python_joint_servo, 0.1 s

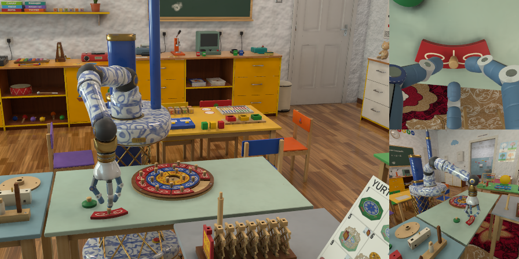R joints 31 74 46 60 -50 65 -53, 638 -106 803, -1 0 -100, 39 92 0, 32, tips 0 -24 146, 21 12 147, -21 12 146. Torso joints 532. Base. Camera 1974 -112 1480, -93 21 -31, 21 98 1
arm.servo_j([0.539, 1.285, 0.806, 1.055, -0.878, 1.139, -0.932])
arm.gripper.move(0.032)
arm.move_thumb(0.000, -0.024, 0.146)
arm.move_index(0.021, 0.012, 0.147)
arm.move_middle(-0.021, 0.012, 0.146)
torso.move(0.532)
base.move(0.000, 0.000, 0.000)

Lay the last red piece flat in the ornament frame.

arm.servo_j([0.534, 1.288, 0.806, 1.045, -0.876, 1.143, -0.934])
